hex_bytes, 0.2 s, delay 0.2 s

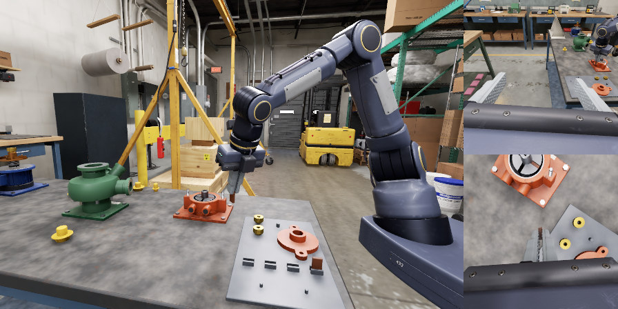R 9 183 549, -16 94 30, 88 0 47, 5. L 409 -56 59, -95 24 21, 23 7 97, 110. Base. Camera 1145, 0 17 99, 100 -2 0

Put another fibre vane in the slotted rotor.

A016CB89B702802AD1FFF8017FF805800800800000800800800
